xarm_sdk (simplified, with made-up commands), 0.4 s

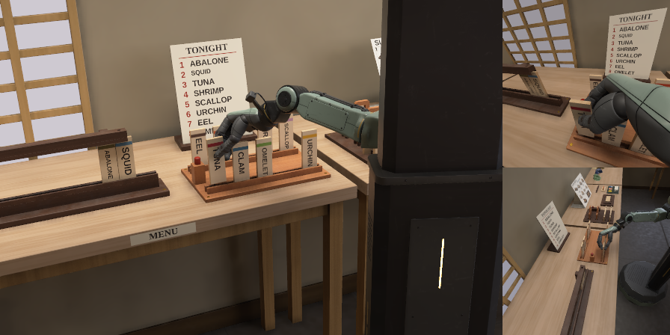R 375 459 115, -21 62 -75, 93 37 5, 4, tips 20 44 148, 27 67 150, 5 67 150, -16 61 145. Camera -1300 333 757, 92 2 -38, 1 -100 -4
arm.set_servo_cartesian([375.5, 459.4, 114.7, 176.3, -40.8, 114.2])
arm.set_gripper_position(26)
arm.move_thumb(19.6, 44.3, 148.4)
arm.move_index(27.2, 66.7, 150.3)
arm.move_middle(4.8, 67.1, 149.7)
arm.move_ring(-16.1, 60.6, 145.2)

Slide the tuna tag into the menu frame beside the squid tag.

arm.set_servo_cartesian([383.4, 506.0, 177.9, 176.4, -40.8, 114.3])
arm.set_gripper_position(2)
arm.move_thumb(21.7, 64.4, 140.7)
arm.move_index(26.2, 54.3, 145.1)
arm.move_middle(5.4, 61.8, 147.1)
